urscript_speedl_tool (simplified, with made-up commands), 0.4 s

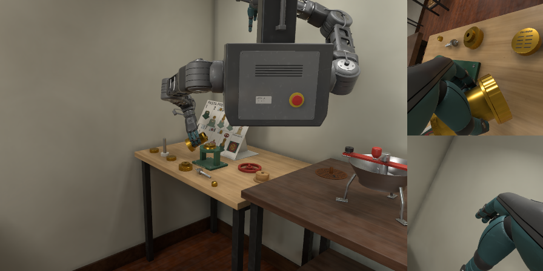R 229 -130 1642, 0 85 52, 20 -51 84, 96, tips 15 -12 123, 21 106 124, 4 106 125, -13 107 122. L -47 479 1726, 31 93 20, -3 -19 98, 50, tips 15 -16 124, 21 -81 125, 4 -80 126, -13 -80 122. Base. Camera 564, 0 25 97, 100 0 0

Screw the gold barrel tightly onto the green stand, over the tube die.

right: speedl(in_tool([0.000, 0.000, 0.000, 0.00, 0.00, 0.00]), a=5)
right: rq_move(0)
right: set_thumb([0.000, 0.000, 0.000])
right: set_index([0.000, 0.000, 0.000])
right: set_middle([0.000, 0.000, 0.000])
right: set_ring([0.000, 0.000, 0.000])
left: speedl(in_tool([-0.055, -0.048, -0.082, -0.35, -0.37, -0.46]), a=5)
left: rq_move(161)
left: set_thumb([0.000, 0.000, 0.000])
left: set_index([0.000, 0.000, 0.000])
left: set_middle([0.000, 0.000, 0.000])
left: set_ring([0.000, 0.000, 0.000])
set_base([0.000, 0.000, 0.000])
